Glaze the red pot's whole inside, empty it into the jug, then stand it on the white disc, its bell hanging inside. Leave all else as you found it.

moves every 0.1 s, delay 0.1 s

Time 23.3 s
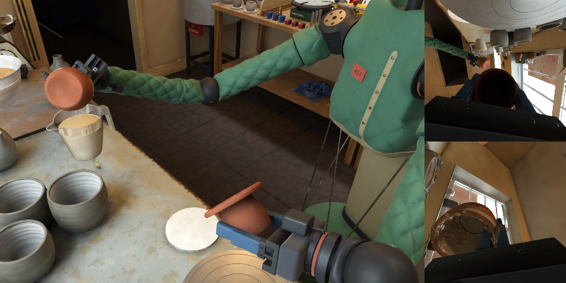C536 R417590454517454413562436546007e498665576 L506603347418513556443470424067e605692376

R502499498504501504500
R504500494508502508500
R506501491512503511500
R507504489517503515500
R507506488521503517500
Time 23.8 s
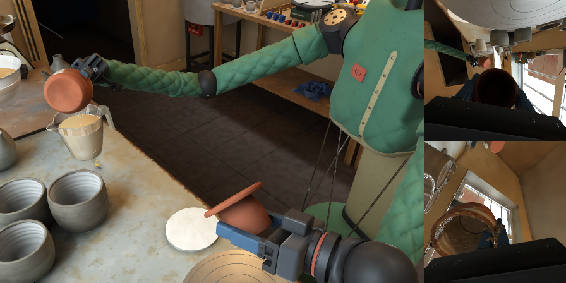C536 R418592451519470407571438534007e495659579 L506603347418513556443470424067e605692376

R507506490522502517500e484459508
R507505492523500518500
R507504493523499518500
R508503493523498519500
R512504491523496519500
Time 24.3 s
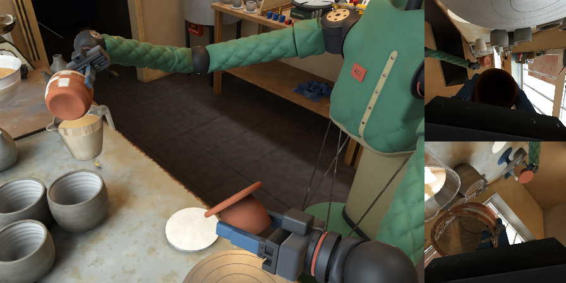C536 R421596445520516403588454511007e487636587 L506603347418513556443470424067e605692376

R517504487523495519500
R524505482523492521500
R530507479522490521500
R539509475520487521500
R545511473517486520500
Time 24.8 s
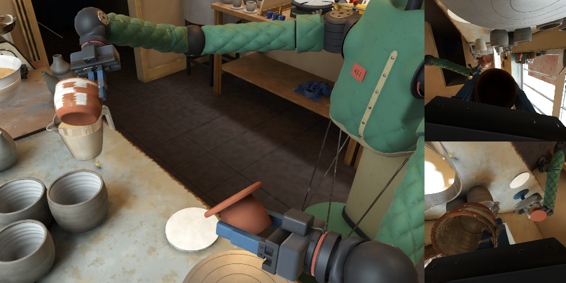C536 R432601436518560422598484511007e482614583 L506603347418513556443470424067e605692376

R549512471515485518500
R549511471514486516500
R548510471515487514500 L501498501
R547510471517488512500
R546510471518488510500
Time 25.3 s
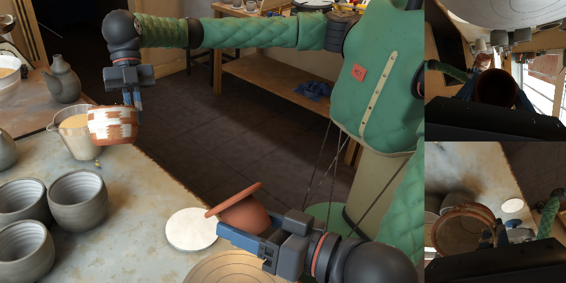C536 R459609419514586451593506537007e480599563 L506603347418513556443470424067e605692376

R545510472518489508500
R543511473518491507500
R542512474518492506500
R541513475517492505500
R539515475516493505500
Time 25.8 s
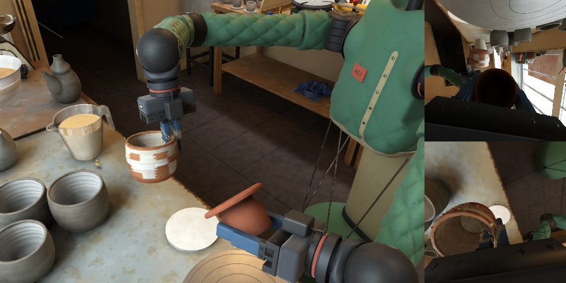C536 R480616405509598482585502552007e482589541 L506603347418513556443470424067e605692376

R533516479513495504500
R527516483510496502500
R517512490506498501500
R510507495502499501500
R505501499
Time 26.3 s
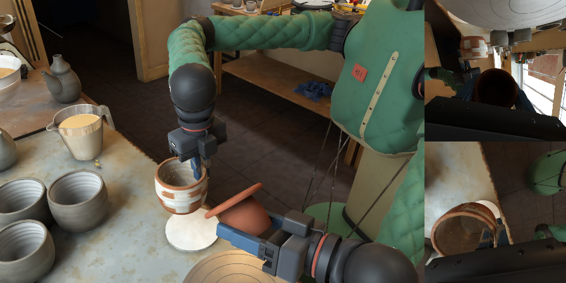C536 R494624395506600502581494558007e488586520 L506603347418513556443470424067e605692376

hold
R500497501
hold
hold
hold
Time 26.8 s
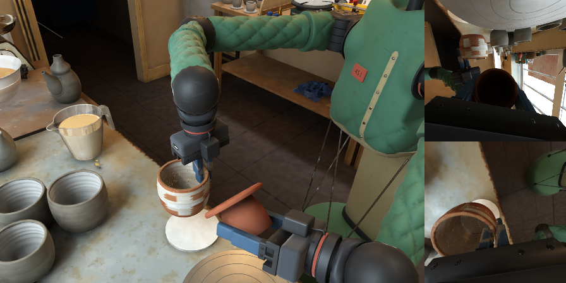C536 R494625394506600502581494558007e489586519 L507603347418513556443470424067e605692376

hold
R500498502
hold
R500498501
hold
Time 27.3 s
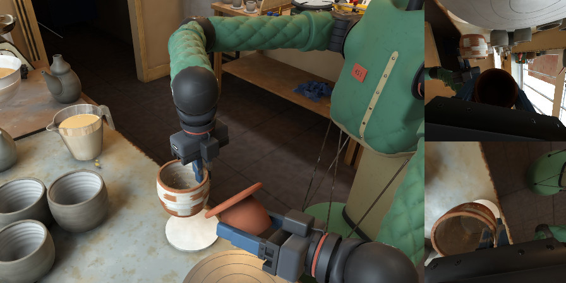C536 R494625394506600502581494558007e489586519 L506603347418513556443470424067e605692376

hold
hold
hold
hold
hold
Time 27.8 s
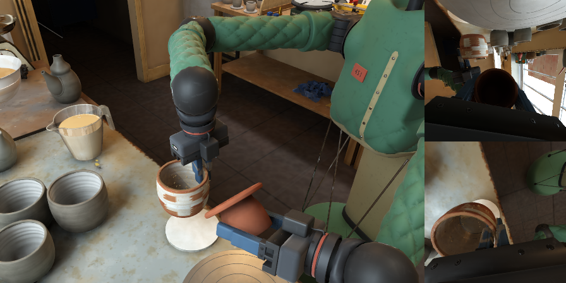C536 R494625394506600502581494558007e489586519 L506603347418513556443470424067e605692376

hold
hold
hold
hold
hold
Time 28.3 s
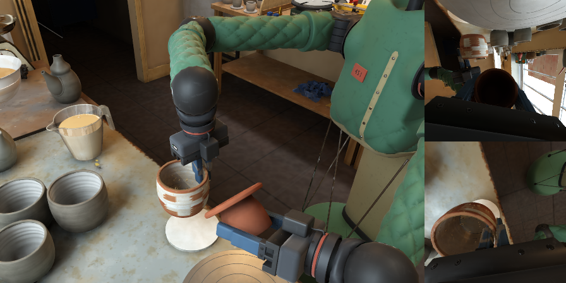C536 R494625394506600502581494558007e489586519 L506603347418513556443470424067e605692376

hold
hold
hold
hold
hold
